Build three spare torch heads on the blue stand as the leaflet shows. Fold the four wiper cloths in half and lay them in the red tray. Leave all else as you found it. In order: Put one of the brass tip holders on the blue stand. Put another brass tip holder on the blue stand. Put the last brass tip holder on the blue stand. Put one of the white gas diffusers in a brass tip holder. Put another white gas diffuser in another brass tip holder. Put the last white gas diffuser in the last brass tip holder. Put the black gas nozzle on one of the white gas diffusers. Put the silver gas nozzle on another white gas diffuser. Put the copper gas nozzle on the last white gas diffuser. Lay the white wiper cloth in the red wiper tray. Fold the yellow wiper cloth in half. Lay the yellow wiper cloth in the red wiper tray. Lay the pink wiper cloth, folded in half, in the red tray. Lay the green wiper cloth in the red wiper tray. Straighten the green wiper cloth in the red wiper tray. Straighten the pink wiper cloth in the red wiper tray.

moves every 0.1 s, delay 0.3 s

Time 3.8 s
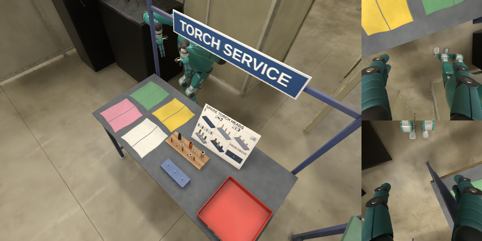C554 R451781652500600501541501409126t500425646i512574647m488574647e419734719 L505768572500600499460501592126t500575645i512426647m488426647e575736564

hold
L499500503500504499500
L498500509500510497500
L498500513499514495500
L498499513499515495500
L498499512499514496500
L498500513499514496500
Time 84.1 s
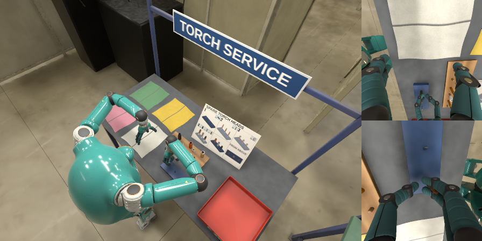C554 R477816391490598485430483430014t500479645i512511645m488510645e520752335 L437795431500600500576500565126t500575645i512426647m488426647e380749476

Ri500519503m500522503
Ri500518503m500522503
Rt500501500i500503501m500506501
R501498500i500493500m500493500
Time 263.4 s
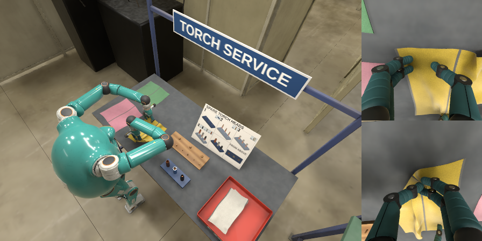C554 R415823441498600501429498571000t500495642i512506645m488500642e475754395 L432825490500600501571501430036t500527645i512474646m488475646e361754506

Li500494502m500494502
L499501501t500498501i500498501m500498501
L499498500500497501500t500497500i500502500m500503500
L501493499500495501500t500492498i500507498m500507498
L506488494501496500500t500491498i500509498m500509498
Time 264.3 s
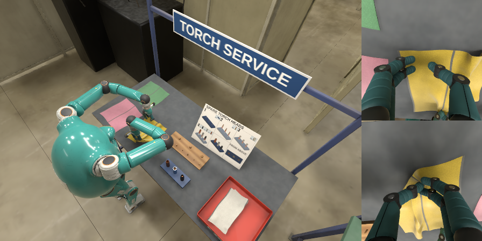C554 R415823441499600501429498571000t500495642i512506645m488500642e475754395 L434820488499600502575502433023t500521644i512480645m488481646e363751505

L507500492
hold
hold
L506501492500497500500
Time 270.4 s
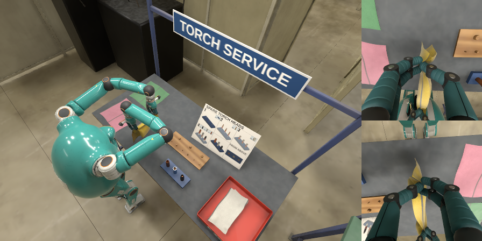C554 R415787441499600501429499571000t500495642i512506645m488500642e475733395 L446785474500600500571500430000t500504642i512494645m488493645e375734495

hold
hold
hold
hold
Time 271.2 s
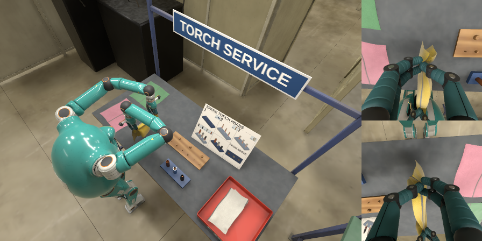C554 R415787441499600501429499571000t500495642i512506645m488500642e475733395 L446785474500600500571500430000t500504642i512494645m488493645e375734495

hold
hold
hold
hold
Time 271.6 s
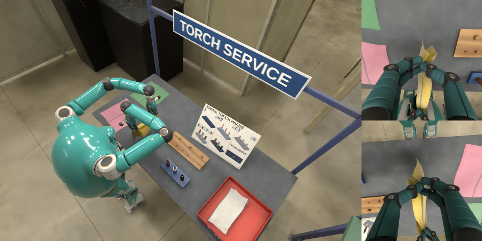C554 R415787441499600501429499571000t500495642i512506645m488500642e475733395 L446785474500600500571500430000t500504642i512494645m488493645e375734495

hold
hold
hold
hold
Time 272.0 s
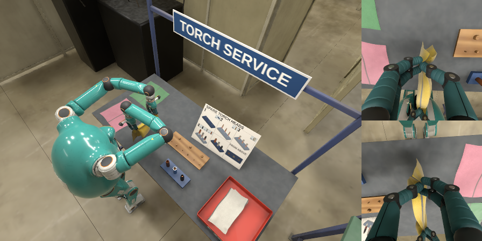C554 R415787441499600501429499571000t500495642i512506645m488500642e475733395 L446785474500600500571500430000t500504642i512494645m488493645e375734495

R505502495 L506501495
R510504489 L511503490
R514505485 L514505486
R516506484 L516506485
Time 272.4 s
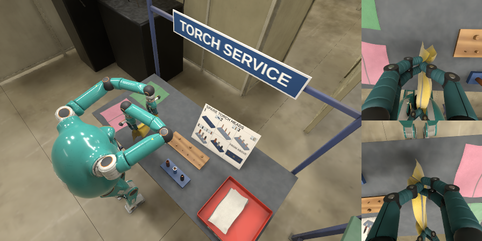C554 R415787441499600501429499571000t500495642i512506645m488500642e475733394 L447785474500600500571500430000t500504642i512494645m488493645e376734495

R515508485 L515508485
R514508486e509501481 L514509486
R512508489500500499500e507500484 L512509489
R509508492 L509508492
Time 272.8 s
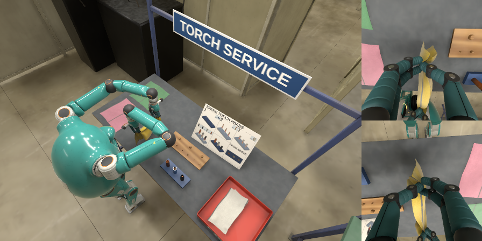C554 R421789434499600501429498571000t500495642i512506645m488500642e480735385 L453787468500600500571500430000t500504642i512494645m488493645e383735488

R504507495 L505506495
R501508498 L501507499
R496507505 L495508504
R491507510 L490508509
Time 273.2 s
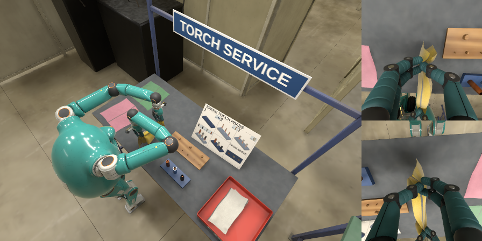C554 R425793430499600501429499571000t500495642i512506645m488500642e482735380 L457791463500600500571500430000t500504642i512494645m488493645e386737484

R487509513 L487508513
R485510514 L486510515
R485512514 L486512514
R486514514 L486514514
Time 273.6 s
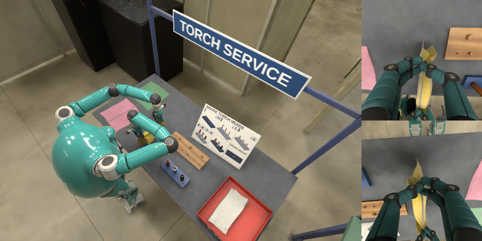C554 R423796432499600501429499571000t500495642i512506645m488500642e480739385 L455794465500600500571500430000t500504642i512494645m488493645e383739488

R486515514 L486515514
R486516514 L486516514
R487518513 L487517513
R488518512 L488519512
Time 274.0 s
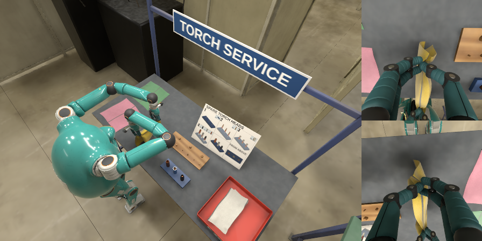C554 R418801438500600501429499571000t500495642i512506645m488500642e477741392 L450799471500600500571500430000t500504642i512494645m488493645e379741493

R488519511 L488519511
R489520511 L488520511
R489520511 L489519511
R490518510 L490519510
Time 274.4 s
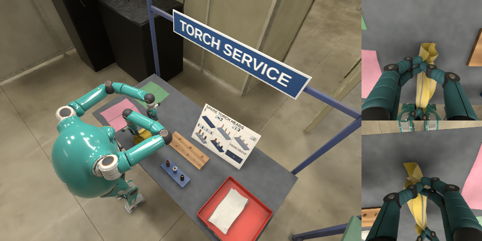C554 R412809444499600501429499571000t500495642i512506645m488500642e473746399 L444807477500600500571500430000t500504642i512494645m488493645e373745498

R491517509 L490517509
R491515508 L491515508
R492510508 L492510508
R493507506 L494507506
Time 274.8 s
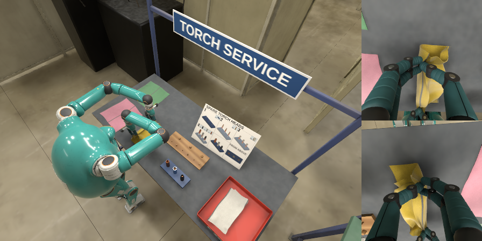C554 R407817448500600501429499571000t500495642i512506645m488500642e468752404 L439815482500600500571500430000t500504642i512494645m488493645e368750502

L497503503
R499501501 L499501501
hold
hold
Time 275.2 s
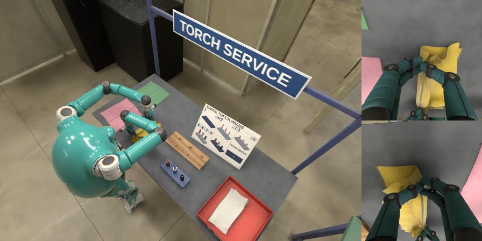C554 R403822452499600501429499571000t500495642i512506645m488500642e464755408 L435821485500600500571500430000t500504642i512494645m488493645e364752504

R499500501m500491496 L499500501
R498500502t500509495i500492496m500498499 L498500502t500491495i500508496m500509495
R498500502t500494501i500505500m500511503 L498500503t500506501i500495500m500496499
R498499502t500484503i500514502m500517504 L498500503t500517503i500486502m500487501
R498499502t500482503i500515502m500519503 L498499502t500519504i500485502m500486502
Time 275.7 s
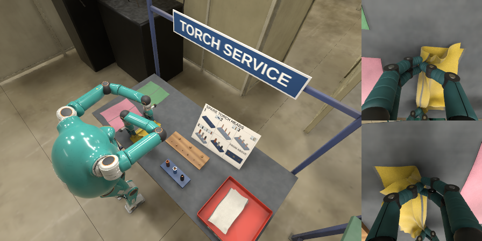C554 R403823452499600501429499571000t500495642i512506645m488500642e464756408 L435821485500600500571500430000t500504642i512494645m488493645e364752504

R498499503m500514502 L498498502t500514503
R498498503t500494501i500505501m500507501 L498497502t500505501i500495501m500495501
R498495502t500496500i500504500m500505500 L498496502t500503500i500496500m500496500
R498491501t500496500i500504500m500505500 L498491501t500504500i500496500m500496500
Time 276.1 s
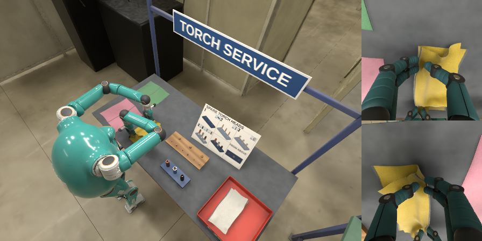C554 R402823453499600501429499571015t500483645i512516646m488514646e463756409 L434821486500600500571500430016t500517645i512484646m488484646e363752505

R499486500 L499486500
R501481498 L502481499t500502500
R505477496 L505477496
R510475491 L509475491
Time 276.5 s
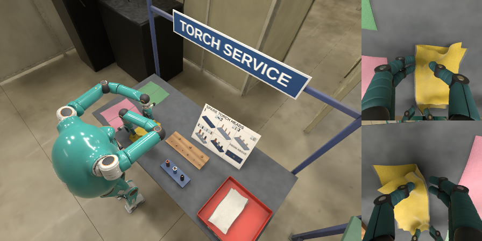C554 R401820454500600501429499571031t500475645i512523647m488523646e462753410 L433817487500600500571500430031t500525646i512476647m488477647e362750506

R513475487 L514475487
R518480482e517484482 L518480482
R519486480 L519486480
R512492487 L513493488
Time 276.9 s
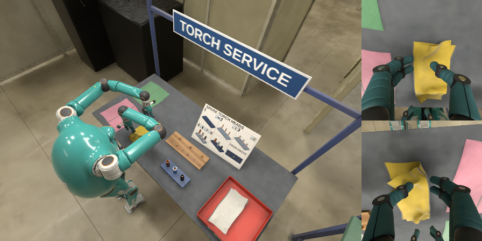C554 R403811452499600501429499571034t500474645i512525647m488525647e465749408 L435809485500600500571500430034t500526646i512475647m488475647e364746505

R504498496 L504497496
R500500501
L499500501
hold
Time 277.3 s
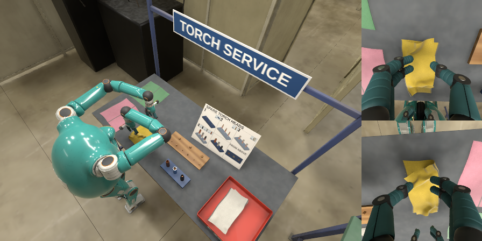C554 R410804445499600501429499571034t500474645i512525647m488525647e472744400 L442802478500600500571500430034t500526646i512475647m488475647e371743500

hold
R506511500500493500500 L508511496
R511522500500486500500 L516522493
R513527499500483500500 L520527491
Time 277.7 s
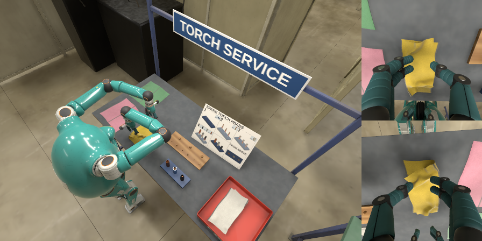C554 R410804445499600501429499571034t500474645i512525647m488525647e472744401 L442802478500600500571500430034t500526646i512475647m488475647e371743500

R513526499500483500500 L519527491
R510525500501484500500 L515527492
R508525500501485500500 L512526494
R505521500500490500500 L508521496500500499500
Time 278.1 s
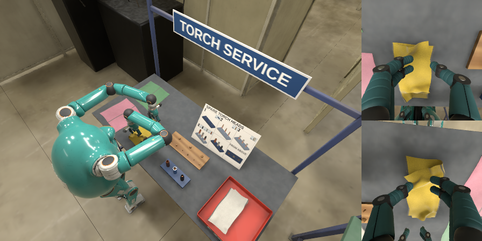C554 R415813445499600501416499555034t500474645i512525647m488525647e474750397 L449811475499600500571500430034t500526646i512475647m488475647e378749493

R503516500 L504516498
R501511500 L501511500
R500508500 L500507500
L500504500
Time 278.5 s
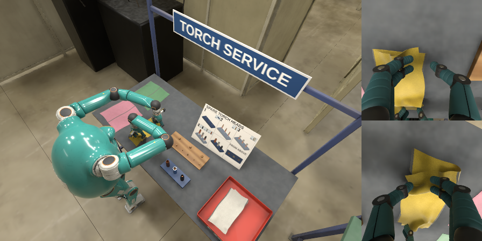C554 R418823445499600501408498539034t500474645i512525647m488525647e474755395 L454821473500600500571500430034t500526646i512475647m488475647e382754489

hold
hold
R500501500
hold
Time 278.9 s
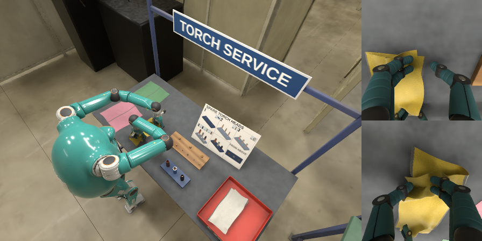C554 R418826445499600501408498539034t500474645i512525647m488525647e474756395 L454824473500600500571500430034t500526646i512475647m488475647e382755489

hold
hold
R499500498500503500500 L501501498m500499500
R498500497500506500500 L501501496
R497500496500508500500 L502501495
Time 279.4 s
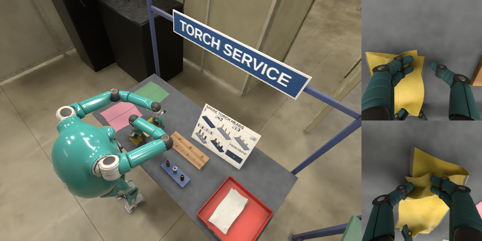C554 R418826445499600501408498539034t500474645i512525647m488525647e474756395 L454824473500600500571500430034t500526646i512475646m488475647e382755489

R497500495500509500500 L502501494m500500499
R496500495500509500500 L502500493m500501499
R496500495500509500500 L502500493
R496500496500508500500 L502501494m500501500
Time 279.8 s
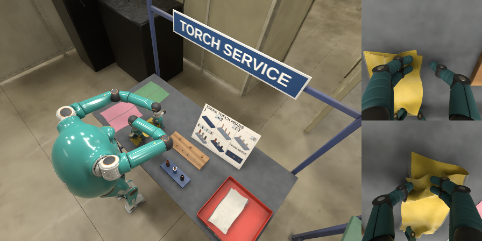C554 R417826443499600501412499547034t500474645i512525647m488525647e474757395 L454824472500600500571500430035t500526646i512474647m488474647e382755488

R497500497500507500500 L502501496
R498500498
hold
Li500502501m500501501
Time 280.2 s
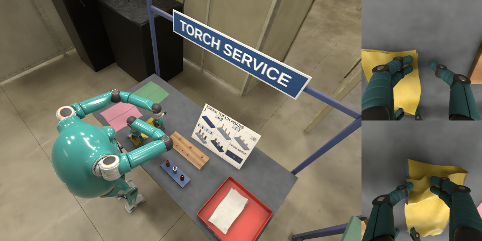C554 R415826441499600501420499559034t500474645i512525647m488525647e474758395 L455824469500600500571500430035t500526646i512474647m488474646e384755487

hold
Li500502500
L500500499
R499500498500503500500 L500497499
R498500496500505500500 L500492500i500502500
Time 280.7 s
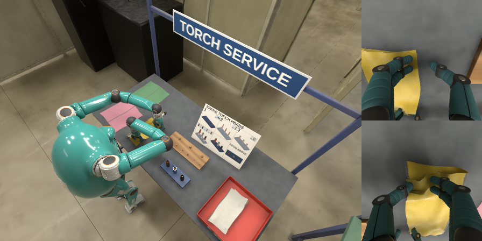C554 R415826441499600501420499560034t500474645i512525647m488525647e474758395 L455824469500600500571500430034t500526646i512474647m488475647e384755487

R498500496500506500500 L498487503i500501500
R497500496500508500500 L494485505i500499500
R496500495500508500500 L488486510i500499500
R496500495500508500500 L482487515500500501500
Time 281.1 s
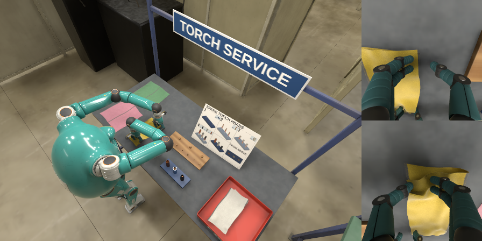C554 R414826440499600501424499565034t500474645i512525647m488525647e474759394 L455821469500600500571500430033t500526646i512476647m488475647e383753488

R496500495500508500500 L477489519
R496501496500508500500 L474492521
R496501496500507500500 L474497522
R497500496500506500500 L478500519
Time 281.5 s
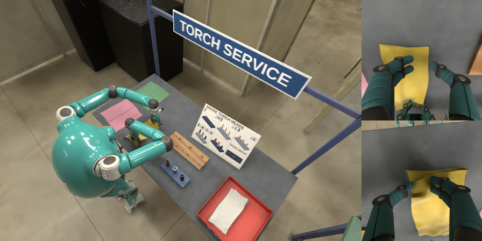C554 R413826438499600501432499573034t500474645i512525647m488525647e474760394 L449815474500600500571500430033t500526646i512475647m488475647e379750493

R498500498500504500500 L487500511
hold
hold
hold
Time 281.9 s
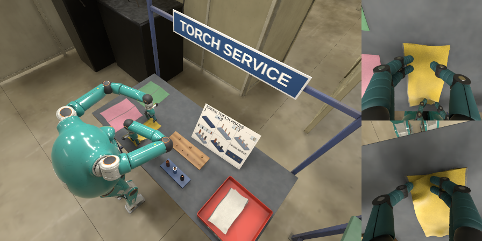C554 R411826436500600502440498580034t500474645i512525647m488525647e474761394 L438814483500600500571500430033t500526646i512475647m488475647e367749502

hold
R500496500500498500500 L498501502
R500492501499497500500 L496501504
R498488504499497500500 L495502505
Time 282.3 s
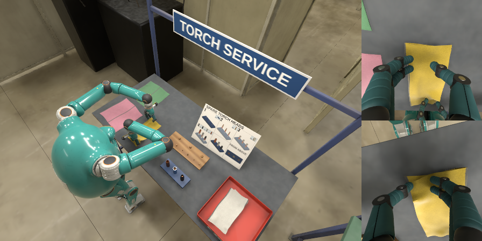C554 R411826436500600502440498580034t500474645i512525647m488525647e474761394 L438814483500600500571500430033t500526646i512475647m488475647e367749502

R495485508500497500500 L493503505499500499500
R491486513500497500500 L492503506
R487488519499497500500e487489521 L492503507
R484492524499497499500e482491524 L492504506
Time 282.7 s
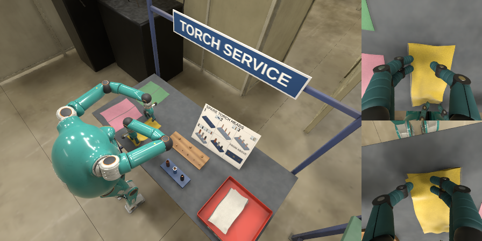C554 R410821438500600501436499577034t500474645i512525647m488525647e473758396 L436815485500600500571500430033t500526646i512475647m488475647e364749504

R483496526499497499500 L492505506
R483500525500497500500 L493506506499500499500
R484505522500497500500 L493508505
R488509517500497500500 L495508504
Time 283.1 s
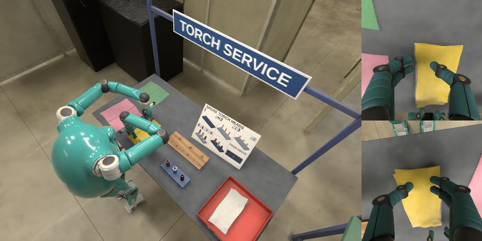C554 R404817448501600499433501574034t500474645i512525647m488525647e466754406 L433816487501600499571499430033t500526646i512475647m488475647e361749506

R492513512500497500500 L496510503
R495515507 L498511502
R498514503 L499510501
R499511501 L500509500
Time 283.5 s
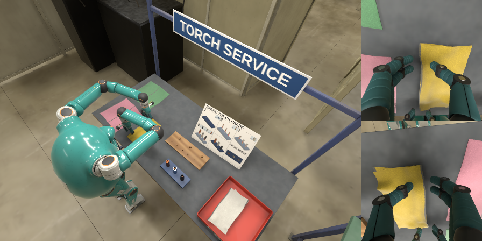C554 R399820455501600499430501571034t500474645i512525647m488525647e460756412 L430820489501600498571498430033t500526646i512475647m488475647e358751507

R500509500 L500508500
hold
L500501500
R500500500 Lm500499500
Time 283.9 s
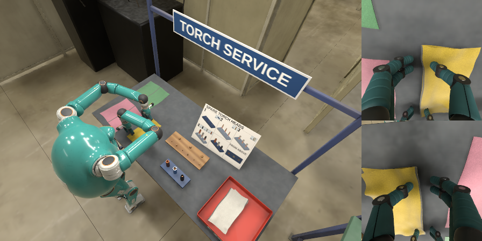C554 R397826456501600499429501570034t500474645i512525647m488525647e458759413 L430824490501600498571498430033t500526646i512475647m488475647e358753507

hold
Lt500499500i500501500m500501500
Rt500503499i500497499m500497499 Lt500496499i500503499m500504499
R501501499t500507498i500494498m500494498 L501502499t500492498i500506499m500507499
Rt500513496i500490497m500490497 Lt500488496i500510497m500510497
R501500499t500517494i500486496m500487496 L501501499t500488496i500510497m500510497
Rt500497502i500503502m500503502 Lt500494499i500507499m500506499
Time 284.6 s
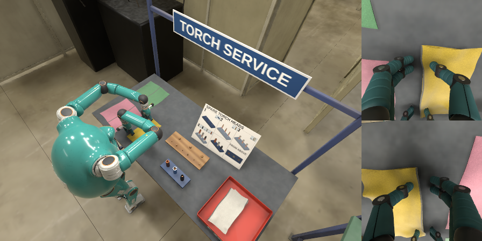C554 R397826456501600499429501570031t500475645i512523646m488524646e457760413 L430824490501600499571498430030t500524645i512476646m488477646e358754507

R501500500t500497502i500501502m500502502
Rt500493504i500504503m500504503 L501500500t500506504i500497503m500496503
R501500499t500500501i500499500 L501500499t500503502i500498501m500498501
Rt500505499i500496499m500496499 L501500499t500498500i500501500m500502500
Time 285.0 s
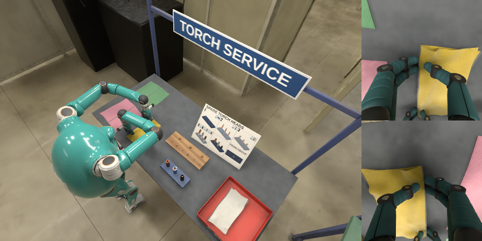C554 R398827456501600499429501570018t500483644i512517646m488518645e458760413 L430825489501600499571498430010t500513642i512486644m488487644e358754507

Rt500509497i500493498m500492498 Lt500497499
Rt500500501i500500501m500498500
Rt500498501i500501500 Lt500499500i500502500
R501500499t500497502i500501501m500501501 L501500499t500498500i500502500
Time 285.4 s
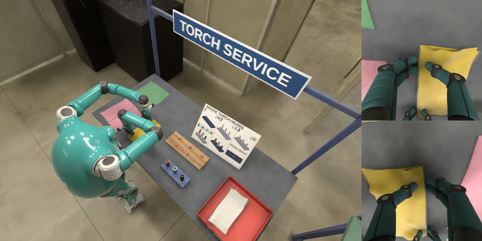C554 R398827456501600499429501570012t500486643i512514645m488515645e458760412 L431825489501600499571498430011t500514644i512485645m488486645e358754507

Rt500501500i500499500m500499500 Lt500494498i500505499m500504499
Rt500505498i500495499m500495499 Lt500493498i500506499m500505499
Rt500499501i500500501m500499501 Lt500495499i500504499
Rt500502500i500499500m500498500 Lt500495499i500505499m500505499
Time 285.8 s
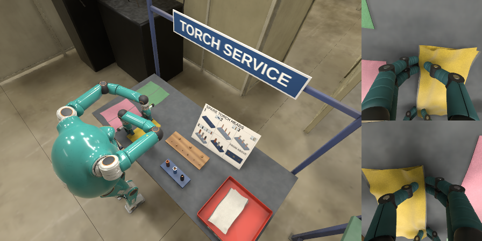C554 R398827456501600499429501570013t500485645i512515646m488515646e458760412 L431825489501600499571498430008t500512644i512486645m488488645e359754507

Rt500499502i500499501m500499501 Lt500488495i500510497m500511496
Rt500503501i500496500m500496500 Lt500483491i500514494m500516493
Lt500483491i500514494m500516493
Rt500504500i500496500m500495500 Lt500484491m500514494
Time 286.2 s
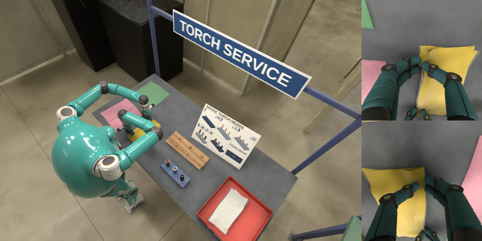C554 R398826455501600499429501570009t500487645i512513646m488513646e458760412 L431825489501600499571498430000t500506642i512492644m488491645e359754507

Rt500505500i500496500m500495500 Li500514494
Rt500501500i500496500m500495500 Lm500512495
Ri500495500m500494499 Li500515493
R500502500500500500500i500495500m500493499
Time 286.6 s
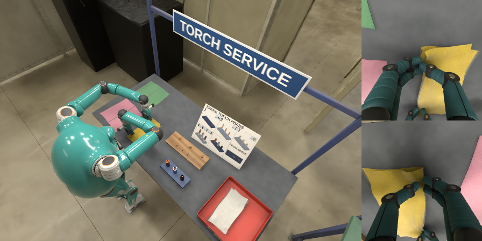C554 R399826455501600499429501570004t500488646i512509647m488509647e458760412 L431824489501600499571498430000t500503642i512493644m488496643e359754507

R500502500i500495500m500492499 Lt500484491m500512494
Rt500503499m500494499
Rt500513494i500491496m500490495
Rt500522489i500484492m500485491
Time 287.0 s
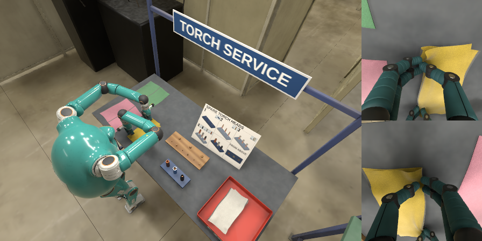C554 R398826456501600499429501570001t500487646i512505647m488506648e458760412 L431824489501600499571498429000t500503642i512493644m488497644e359754507

Rt500526486i500481489m500481489
Rt500520488m500485491 Li500516493m500512494
Rt500518489i500486492
hold
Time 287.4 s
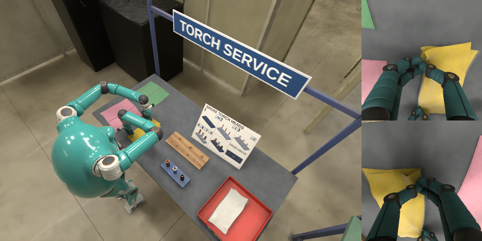C554 R398826455501600499429501571000t500497643i512498644m488499645e458760412 L431824489501600499571498430000t500503642i512493644m488498643e359754507

hold
R500499500t500514492i500490494m500489494 L501501499t500488492i500513494m500508496
R501499499t500499498i500504499m500503499 L501500499t500501499i500501499m500495501
R502499499t500483502i500521502m500517501 L501500498t500517503i500487502m500483503
R502499498501500501500t500481503i500526502m500522502 L502500497t500521504i500482502m500479503
R502498498t500479504 L503499497501500500500t500523504i500482502m500480503
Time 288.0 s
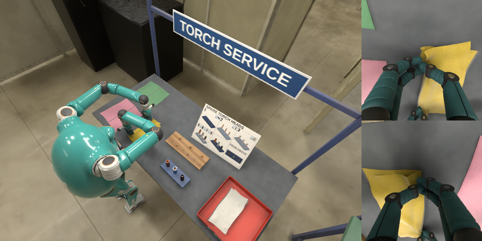C554 R399826455501600499429501570000t500497642i512499644m488501645e459760412 L431824489501600499571498430000t500503642i512493645m488498643e359754507

R503497497i500512501m500513501 L503498498501500501500t500516502i500491501
R503495497 L503496498t500507500i500497500m500495500
R503492497m500504500 L503492498t500501500
R504489495 L505487497t500498500
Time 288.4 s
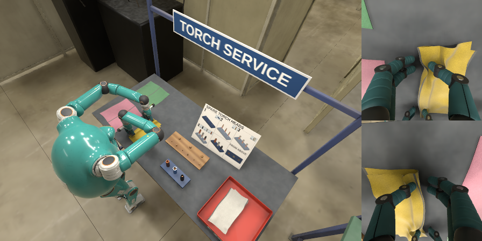C554 R400825454500600500429500570029t500476645i512523646m488521647e460759411 L432824488501600500571499430034t500527646i512475647m488477647e360753506

R507486492501500501500 L507485496t500498500
R510487489 L510487494501500501500t500498500
R513491486 L512490493
R514496484 L513496491
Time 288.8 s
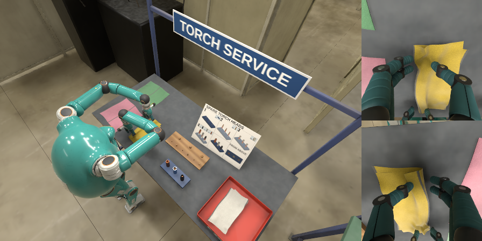C554 R401821453500600500429500570033t500474646i512525646m488525646e462758410 L434819487501600500571499430035t500527646i512475647m488475646e362752505

R515501484 L512502491
R513507486500500501500 L511508491
R511512488 L509512493
R507513492500500500500 L505514495501500501500
